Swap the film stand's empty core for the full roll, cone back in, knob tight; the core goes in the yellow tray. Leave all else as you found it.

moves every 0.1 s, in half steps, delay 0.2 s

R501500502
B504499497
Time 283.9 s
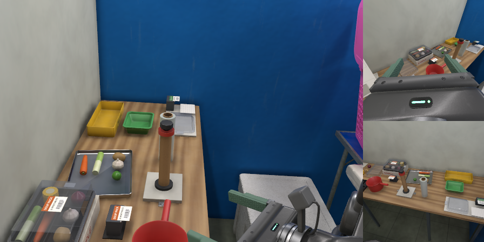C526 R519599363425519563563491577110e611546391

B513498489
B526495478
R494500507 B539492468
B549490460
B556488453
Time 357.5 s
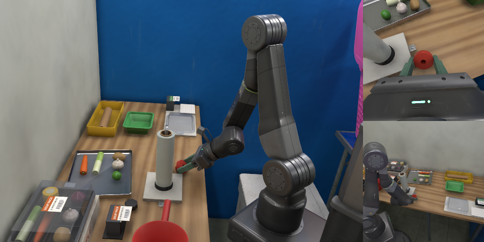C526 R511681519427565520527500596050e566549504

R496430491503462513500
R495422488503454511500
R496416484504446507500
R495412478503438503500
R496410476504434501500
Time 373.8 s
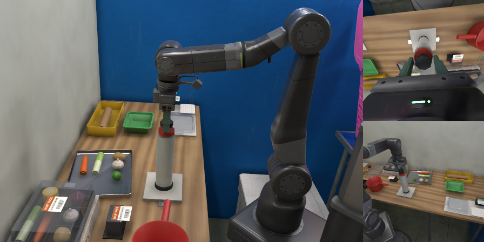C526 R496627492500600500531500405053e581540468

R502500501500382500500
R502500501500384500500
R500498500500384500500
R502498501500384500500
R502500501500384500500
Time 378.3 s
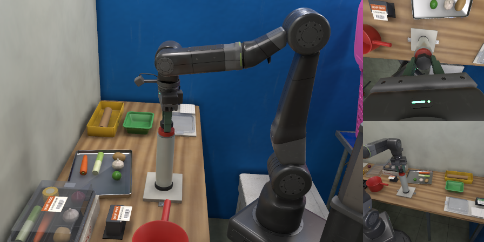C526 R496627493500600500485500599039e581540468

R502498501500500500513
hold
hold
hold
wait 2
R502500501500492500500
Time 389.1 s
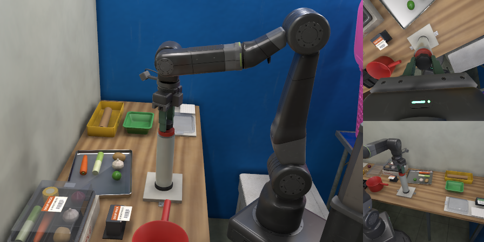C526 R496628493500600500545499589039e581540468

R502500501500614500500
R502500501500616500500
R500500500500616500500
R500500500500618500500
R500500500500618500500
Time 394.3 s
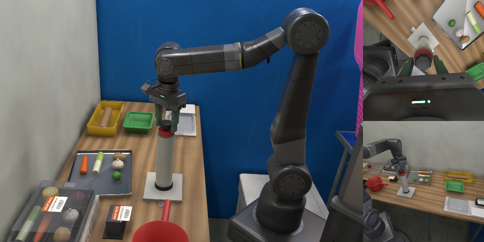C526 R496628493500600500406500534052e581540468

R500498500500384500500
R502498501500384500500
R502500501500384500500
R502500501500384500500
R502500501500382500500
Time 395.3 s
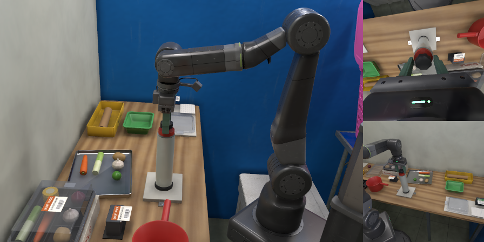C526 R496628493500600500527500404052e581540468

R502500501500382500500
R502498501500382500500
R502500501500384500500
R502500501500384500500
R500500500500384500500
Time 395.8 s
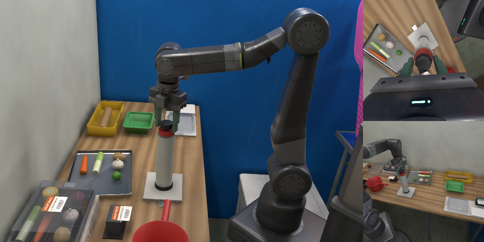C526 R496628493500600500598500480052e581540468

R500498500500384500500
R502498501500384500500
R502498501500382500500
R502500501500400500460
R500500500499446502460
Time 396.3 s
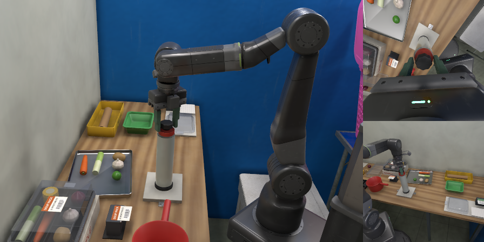C526 R496628493501600500571500570052e581540468

R500500500499484502460
hold
R502500501500500500460
R502498501500500500490
R502498501500518500490
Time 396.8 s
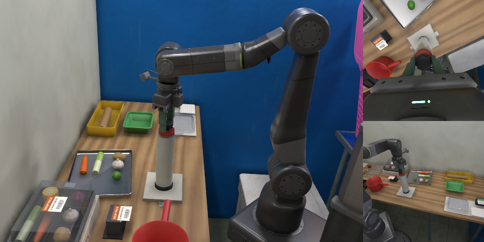C526 R496628493500600500543500590040e581540468

R502500501500560500490
R502500501500596500500
R502500501500610500500
R502500501500612500500
R502500501500610500500
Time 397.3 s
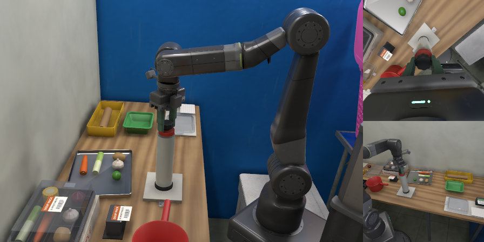C526 R496628493500600500587500550040e581540468

R500500500500610500500
R500500500500612500500
R500500500500612500500
R500500500500612500500
R500500500500610500500
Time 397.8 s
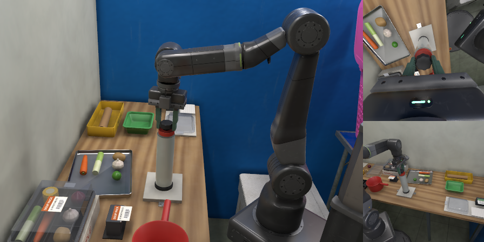C526 R496628493500600500587500450040e581540468

R500500500500610500500
R500500500500612500500
R500500500500612500500
R500500500500610500500
R500500500500610500500
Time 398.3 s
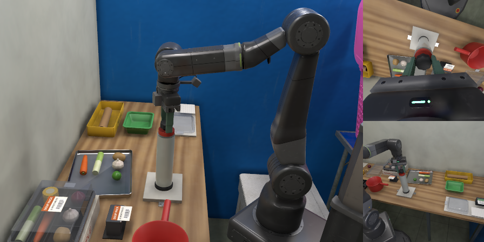C526 R496628493500600500501500400040e581540468

R500500500500612500500
R500500500500612500500
R500500500500604500500
R499500502500588500500
R499500502500576500500
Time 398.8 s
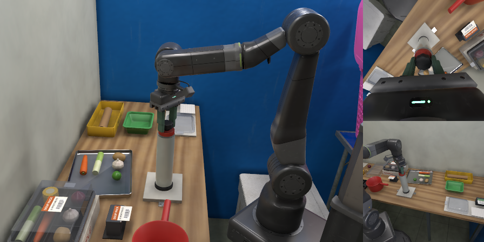C526 R496628492500600500415500447040e581540468

R499500502500572500500
R499500502500570500500
R500500500500572500500
R500500500502562501500
R500500500500536500500
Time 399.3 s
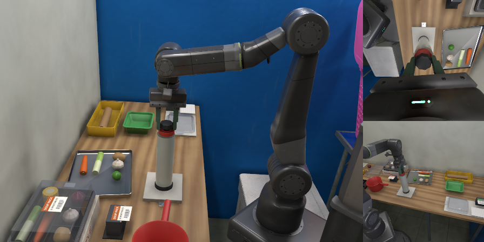C526 R496628493500600500401500510040e580540468

hold
R500500500500506500500
hold
R500500500500504500524
hold
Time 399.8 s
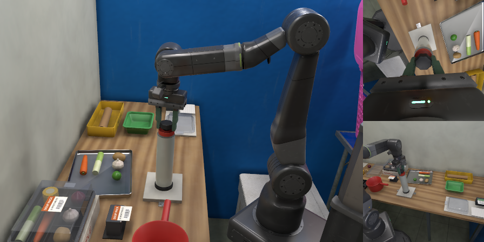C526 R496628493500600500403500524039e581540468

hold
hold
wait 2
R502486501500502500500
R502458499
R499438479507500506500
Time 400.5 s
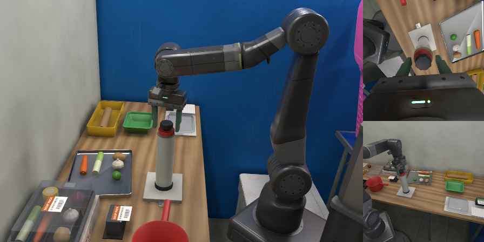C526 R496626493500600500403500526063e581540468

R496446437518500517500
R499462402528500528500
R507472394536500536500
R525476413539500541500
R557476463540498544500
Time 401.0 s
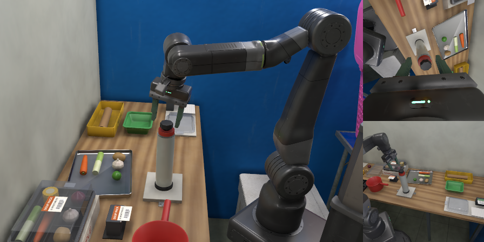C526 R497615472478595523407473523063e597540468

R585476514540498544500
R593478547535500538500
R583484555528500528500
R559490544518500517500
R534494528510502509500
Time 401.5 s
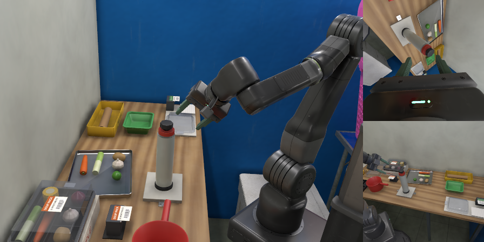C526 R518609478449570550422438507063e623547489

R513498512505502503500
hold
R498500499500500500500
hold
hold
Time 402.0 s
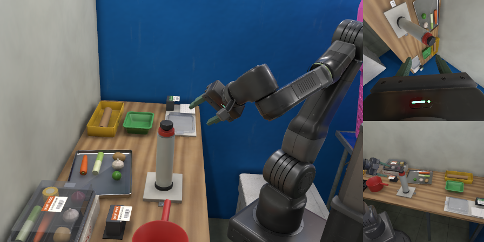C526 R521608480447567552424435506063e628549495

hold
hold
hold
hold
hold
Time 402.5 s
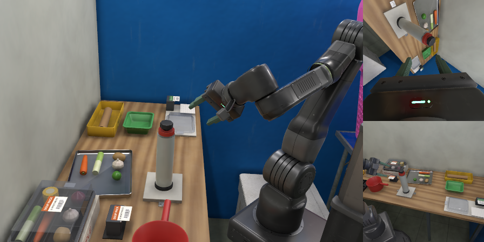C526 R521608480447567552424435506063e628549495

hold
hold
hold
hold
hold
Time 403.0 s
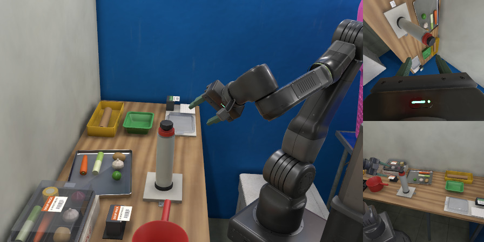C526 R521608480447567552424435506063e628549495

done
